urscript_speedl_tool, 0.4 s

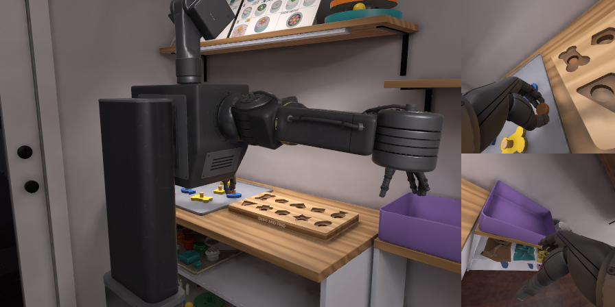R 426 262 883, 0 100 0, 97 0 24, 81, tips 13 -10 103, 18 89 104, 3 90 105, -11 90 102, -24 88 86. L -10 412 1436, 0 100 0, -48 0 -88, 20, tips 13 -22 104, 20 -54 106, 5 -54 105, -9 -36 47, -18 -35 43. Base. Camera 480, 0 18 98, 100 1 0

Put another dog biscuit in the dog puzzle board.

speedl(in_tool([-0.001, 0.001, 0.001, 0.00, 0.00, 0.00]), a=5) # right
rq_move(0) # right
set_thumb([0.000, 0.000, 0.000]) # right
set_index([0.000, 0.000, 0.000]) # right
set_middle([0.000, 0.000, 0.000]) # right
set_ring([0.000, 0.000, 0.000]) # right
set_little([0.000, 0.000, 0.000]) # right
speedl(in_tool([0.173, 0.032, 0.014, 0.00, 0.00, 0.36]), a=5) # left
rq_move(240) # left
set_thumb([-0.003, 0.005, 0.000]) # left
set_index([0.002, -0.005, -0.001]) # left
set_middle([0.000, -0.003, 0.000]) # left
set_ring([0.000, 0.000, 0.000]) # left
set_little([0.000, 0.000, 0.000]) # left
set_base([0.000, 0.000, 0.000])
